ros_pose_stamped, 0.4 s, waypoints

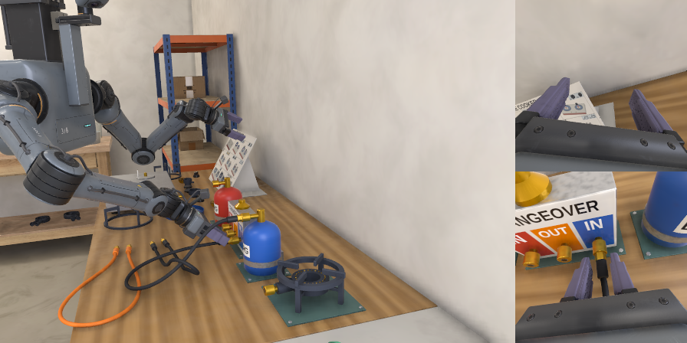R 547 -68 875, 70 31 -64, 41 -91 0, 30. L 529 464 1143, 72 54 -43, 22 -77 -60, 94. Base. Camera 806 -1256 1344, -12 97 -21, 99 11 -3
right_pose: {position: {x: 0.5472, y: -0.0682, z: 0.8748}, orientation: {x: -0.885, y: -0.188, z: -0.417, w: 0.089}}
right_gripper: {position: 0.0303}
left_pose: {position: {x: 0.5291, y: 0.4642, z: 1.1431}, orientation: {x: -0.846, y: 0.037, z: -0.411, w: 0.338}}
left_gripper: {position: 0.0940}
base: {forward: 0.0000, left: 0.0000, turn_left: 0.000}

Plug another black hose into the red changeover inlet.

right_pose: {position: {x: 0.5270, y: -0.0714, z: 0.8975}, orientation: {x: -0.876, y: -0.229, z: -0.411, w: 0.105}}
left_pose: {position: {x: 0.5292, y: 0.4643, z: 1.1432}, orientation: {x: -0.846, y: 0.037, z: -0.411, w: 0.338}}
base: {forward: 0.0002, left: 0.0001, turn_left: 0.000}
